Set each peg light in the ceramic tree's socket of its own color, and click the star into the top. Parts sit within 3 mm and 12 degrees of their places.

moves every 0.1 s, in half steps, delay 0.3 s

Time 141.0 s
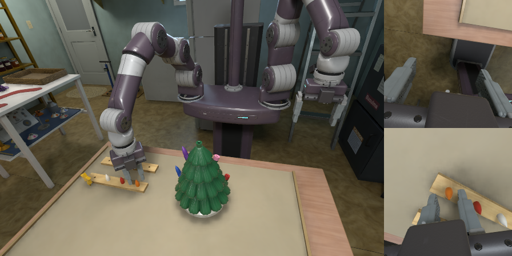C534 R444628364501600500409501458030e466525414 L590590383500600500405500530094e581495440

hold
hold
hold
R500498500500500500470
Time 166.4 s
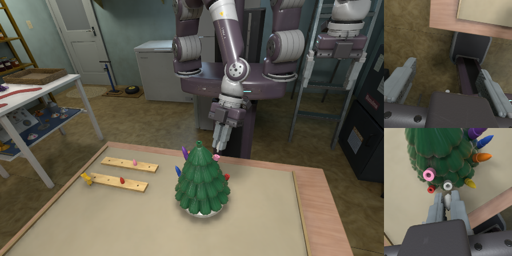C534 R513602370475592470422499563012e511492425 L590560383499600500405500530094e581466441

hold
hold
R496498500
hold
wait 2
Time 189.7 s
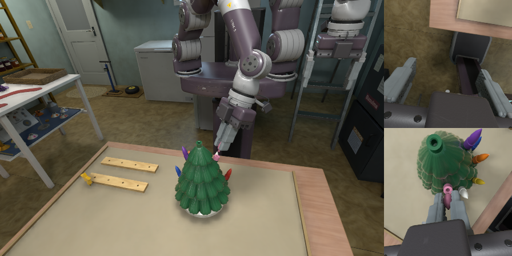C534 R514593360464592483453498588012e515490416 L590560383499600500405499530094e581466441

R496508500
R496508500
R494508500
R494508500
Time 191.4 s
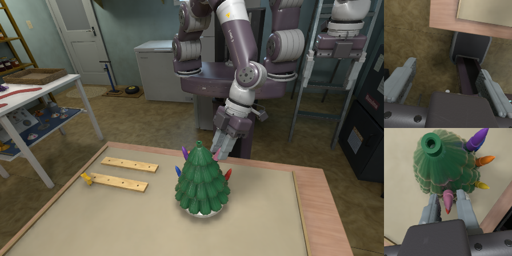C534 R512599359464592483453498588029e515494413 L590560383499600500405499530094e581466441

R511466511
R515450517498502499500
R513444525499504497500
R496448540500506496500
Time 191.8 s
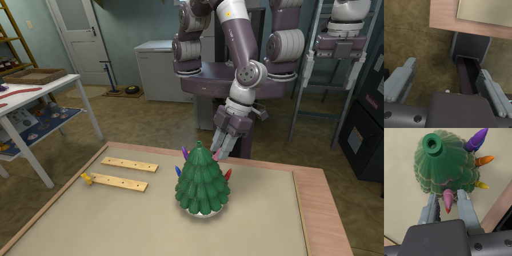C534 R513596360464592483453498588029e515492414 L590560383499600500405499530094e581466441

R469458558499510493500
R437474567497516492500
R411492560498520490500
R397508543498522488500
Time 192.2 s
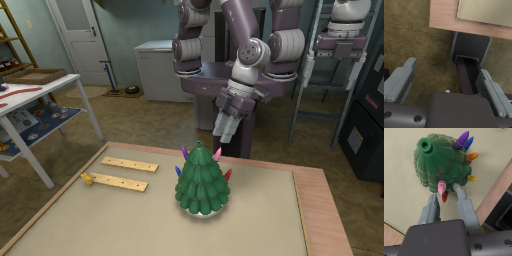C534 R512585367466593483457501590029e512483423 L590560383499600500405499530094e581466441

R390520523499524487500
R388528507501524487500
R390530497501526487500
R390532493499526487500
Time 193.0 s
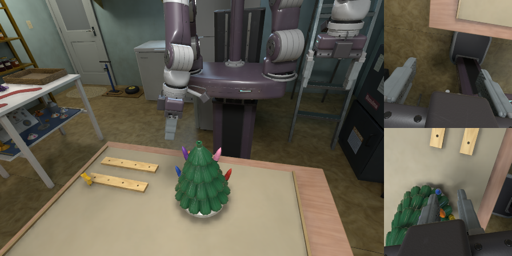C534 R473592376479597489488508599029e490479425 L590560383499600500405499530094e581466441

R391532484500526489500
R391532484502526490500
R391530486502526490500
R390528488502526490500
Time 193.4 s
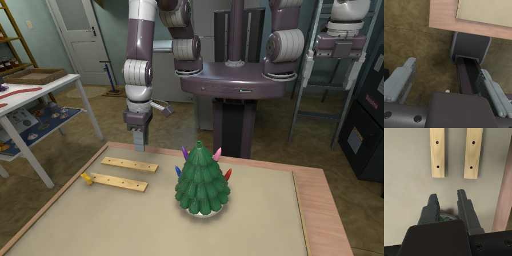C534 R451599373486599493509508599029e475486418 L590560383499600500405499530094e581466441

R390528493501524492500
R389528494501522492500
R389528494503522493500
R395528497502520494500
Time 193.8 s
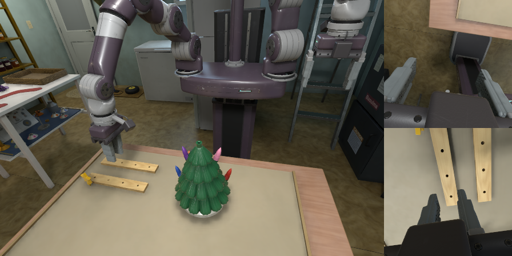C534 R428606370494600497528505596029e459497414 L590560383499600500405499530094e581466442

R408530498502516496500
R433532500501512498500
R462530501
R484522502500504500500
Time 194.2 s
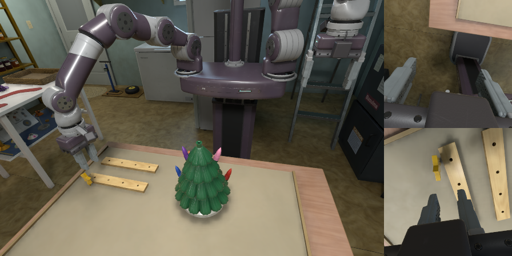C534 R406612369500600500542501591029e445512413 L590560383499600500405500530094e581466442

hold
hold
hold
hold
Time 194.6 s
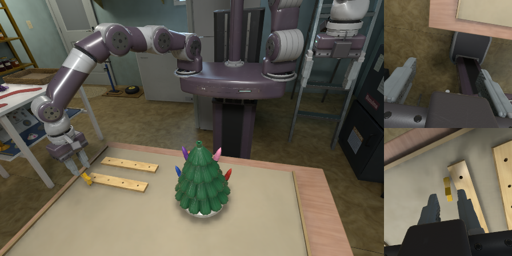C534 R398618369501600500546499589029e438524413 L590560383500600500405500530094e581466442

hold
hold
R504498502
hold
R504498502
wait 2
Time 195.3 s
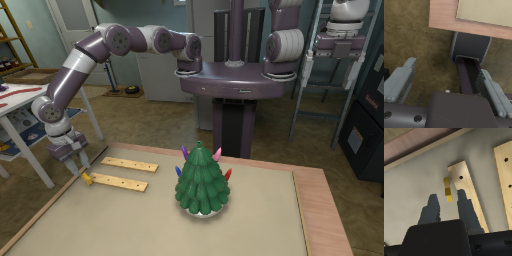C534 R398618369501600500546499589029e438523413 L590560383500600500405500530094e581466442

R502518501
R502538501
R502550501
R502548501
R502538501
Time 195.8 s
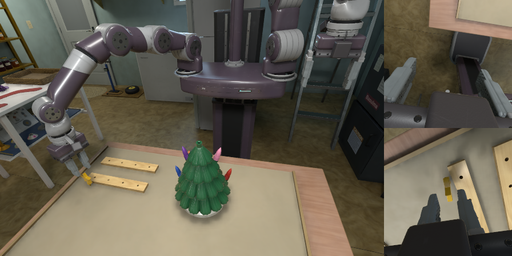C534 R399621369501600500546499589029e438526412 L590560383500600500405500530094e581466442

R501524503
R501510503
hold
hold
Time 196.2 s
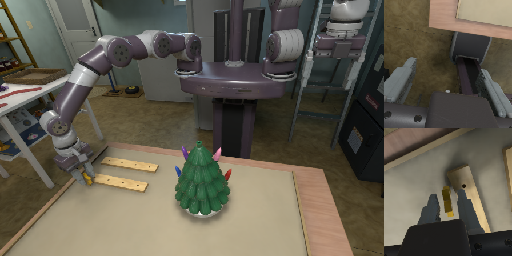C534 R399630369501600500546499589029e437532411 L590560383500600500405500530094e581466442

R502496501499498502470
hold
R502498501500500500500
hold
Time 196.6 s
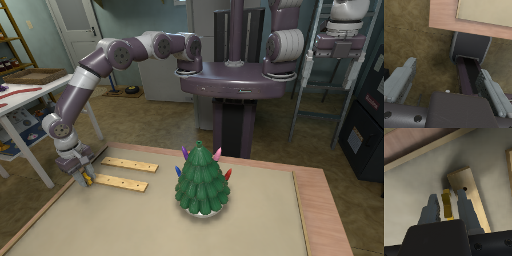C534 R399631370501600500546499589029e437533411 L590560383500600500405500530094e581466442

hold
hold
R501494503 L502496501
R501482503e498482499 L502484501e500484500
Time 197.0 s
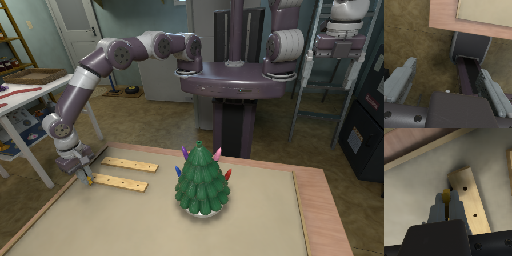C534 R399631369501600500546500589009e437533411 L590560383500600500405500530094e581466442

R502464501e499466497 L501466503e500466500
R502450501e500454500 L503452503e500452500
R503444503e502450501 L503446503e499452502
R501444503e502450501 L502446501e498454504
R502450501e500456500 L502452501e499456502
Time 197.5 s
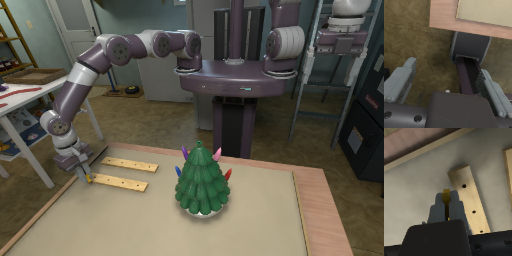C534 R399626369501600500546500589009e437527411 L590555383500600500405500530094e581460442

R502456501e500458500 L501456503e500456500
R502460501e501462498 L501460503e502454496
R503476503e498474499 L502476501e501464492
Le500484496
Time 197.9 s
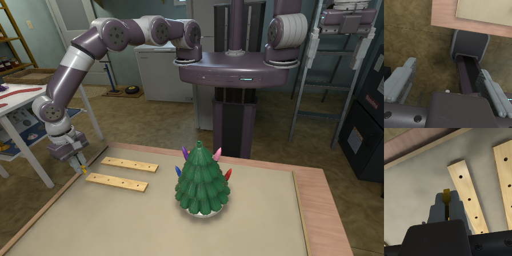C534 R399616369501600500546500589009e437519411 L590545383500600500405500530094e581453442

hold
L503498503
hold
hold
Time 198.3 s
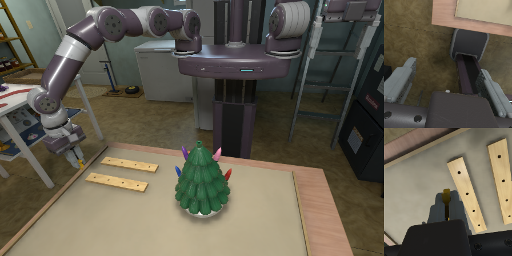C534 R399611370501600500546500589009e437513411 L590540383500600500405500530094e581446441

R513488501
R528480496500498500500
R551470493500496500500
R573462492500494500500
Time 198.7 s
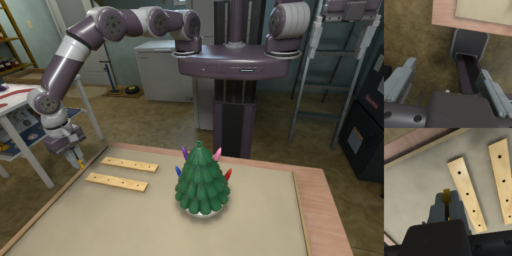C534 R399611370501600500546499589009e438512411 L590540383500600500405500530094e581447442

R589456490500492500500
R596454489501492498500
R599454488501492498500
R599454488501490498500
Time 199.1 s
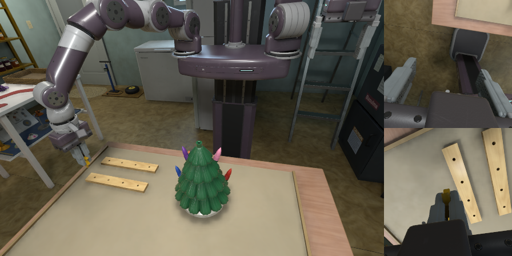C534 R411605367500600500543500590009e445499409 L590540383500600500405500530094e581447442

R599452488501488498500
R598452489501488498500
R598452489501490498500
R598452489501490498500
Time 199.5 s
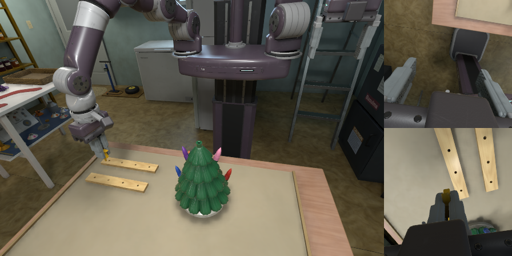C534 R431596364500600500537500593009e457487407 L590540383500600500405500530094e581447442

R598452489501488498500
R596452489501488498500
R597454487501488498500
R599454488501490498500
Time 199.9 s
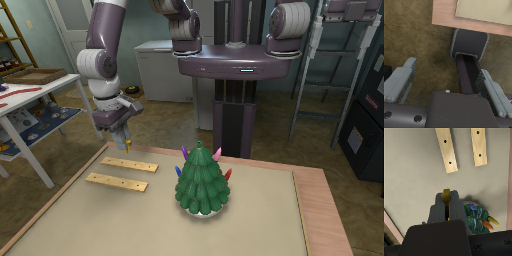C534 R448587361500600500530500595009e467480407 L590540383500600500405500530094e581447442

R599456488500490500500
R599456488500490500500
R599460488501490498500
R596462489501492498500 L499498502
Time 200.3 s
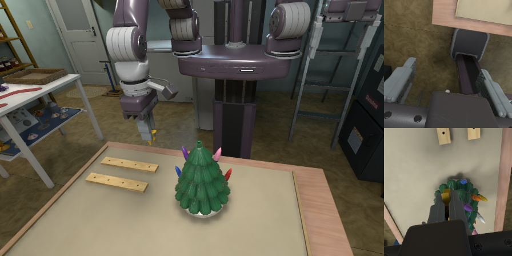C534 R468578358500600500522500598009e479473409 L590540383500600500405500530094e581447442

R585470490501494498500
R569480492501494498500
R544494495
R522504499
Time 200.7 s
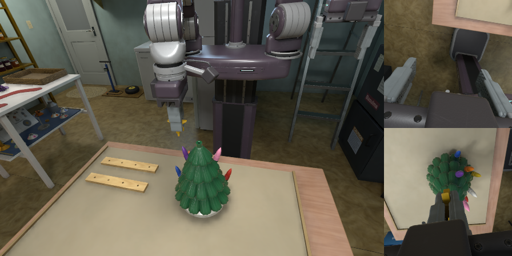C534 R489569354500600501516499599009e490470410 L590540383500600500405500530094e581447442

hold
hold
hold
hold
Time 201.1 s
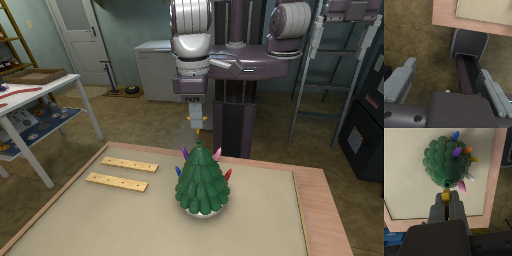C534 R499568352500600501513499599009e495471409 L590540383499600500405500530094e581447442

hold
hold
hold
R498498504
hold
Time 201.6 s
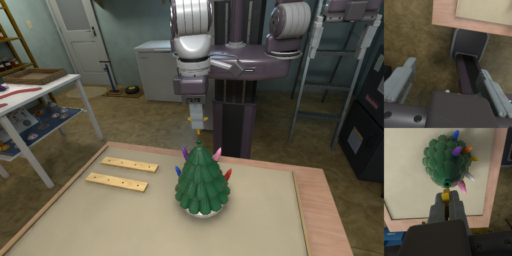C534 R499568352501600501513499599009e495471409 L590540383499600500405500530094e581447442

R498498504
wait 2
R499502502
R499506502
R499508502
R498510504
R498510504
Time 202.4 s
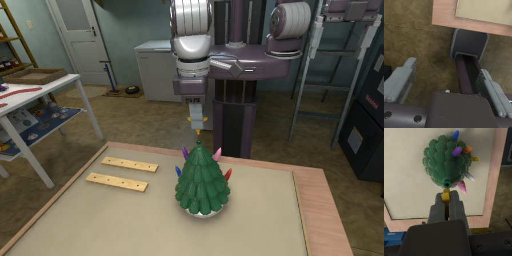C534 R499569352501600501513499599009e495472409 L590540383499600500405500530094e581447442

R498510504
R499510502
R499510502
R499510502
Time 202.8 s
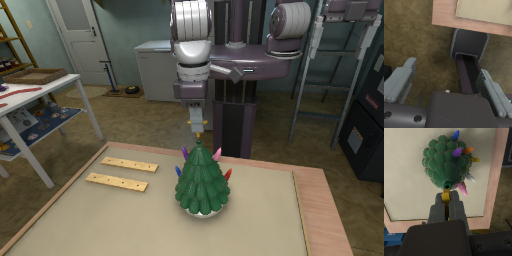C534 R499571352500600501513499599009e495472409 L590540383499600500405500530094e581447442

R499508502
R498508504
R498510504
R499510502
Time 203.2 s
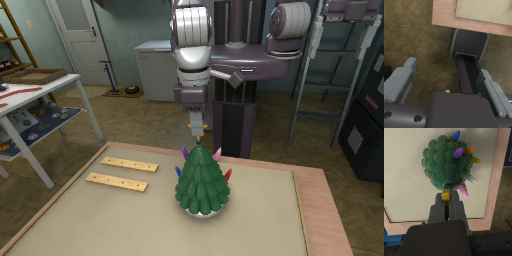C534 R499574352500600501513499599009e495474407 L590540383499600500405500530094e581447442

R499510502
R499510502
R499510502
R498510504
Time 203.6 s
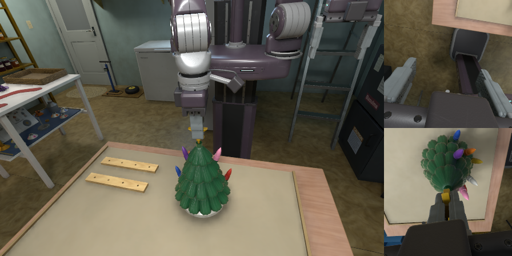C534 R499575352501600501513499599009e495475407 L590540383499600500405500530094e581447442

R498510504497500501500
R498514504
R499520502
hold
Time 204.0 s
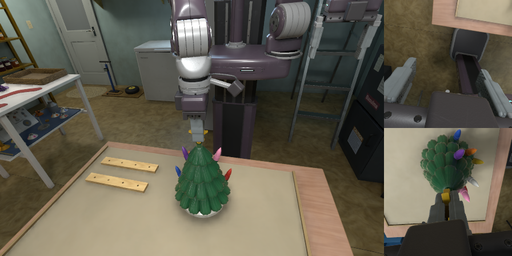C534 R499577352501600501513499599009e495476406 L590540383499600500405500530094e581447442

R499520502
hold
hold
R499510502
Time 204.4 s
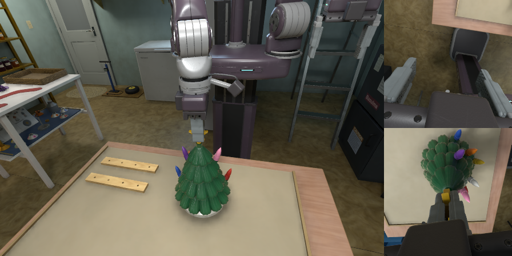C534 R499578352500600500513500599009e495476406 L590540383499600500405500530094e581447441

R498504504
R498498504
R498496504
hold
hold
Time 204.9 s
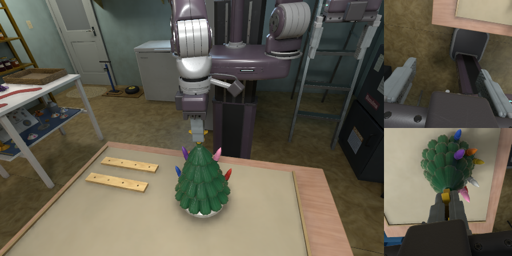C534 R499578352500600500513500599009e495476406 L590540383499600500405500530094e581447442

R499496502500500500520
hold
hold
R498498504
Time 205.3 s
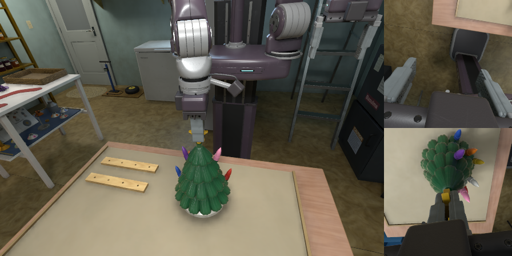C534 R499578352500600501513499599015e495476406 L590540383499600500405500530094e581447442

R498488504500500500540
R499470502500500500540
R499452502500500500534
R498442504
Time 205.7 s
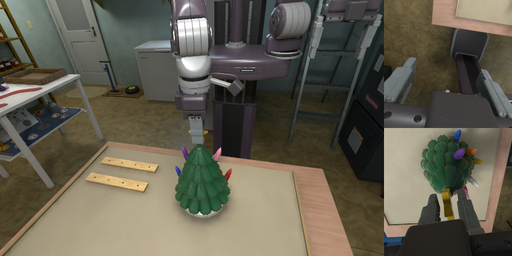C534 R499576352500600501513499599059e495475407 L590540383499600500405500530094e581447442

R487444510
R469456517
R445472527
R422484536
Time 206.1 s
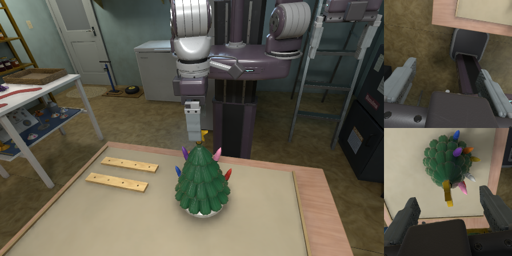C534 R498566353500600500513500599093e495470411 L590540383499600500405499530094e581447442

R413492541
R418496539
R436498534
R452498525
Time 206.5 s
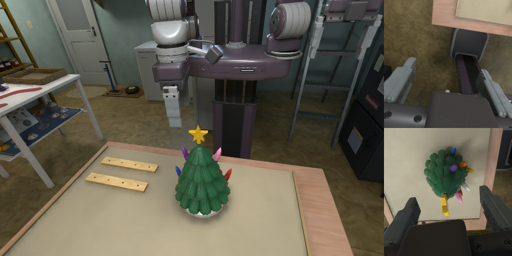C534 R486562358501600500513500599093e490465415 L590540383499600500405499530094e581447442

R471498516
hold
hold
hold
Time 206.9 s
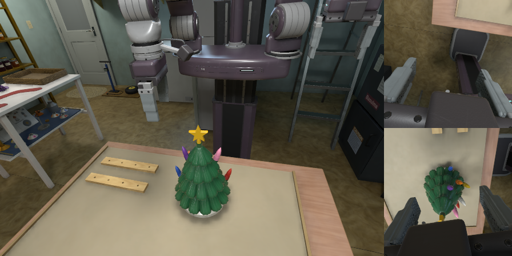C534 R474562365501600500513500599093e483462420 L590540383499600500405500530094e581447442

hold
hold
hold
hold
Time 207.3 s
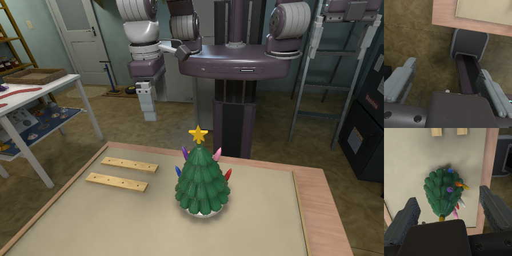C534 R473562365500600501513499599093e483462420 L590540383500600500405500530094e581447442

hold
hold
hold
hold
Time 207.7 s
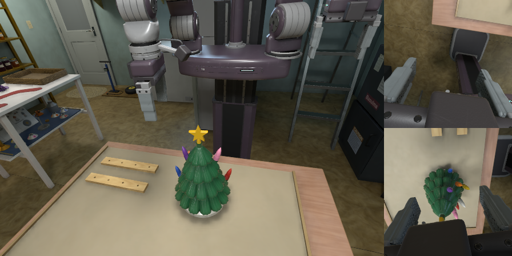C534 R473562365500600501513499599093e483462420 L590540383500600500405500530094e581447442

hold
hold
hold
hold
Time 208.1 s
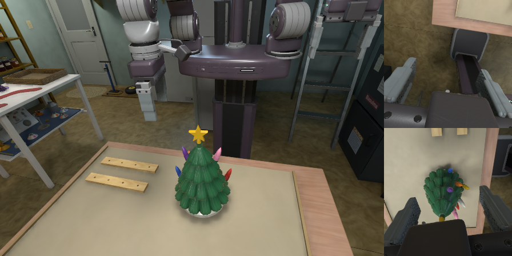C534 R473562365500600501513499599093e483462420 L590540383500600500405500530094e581447442

done
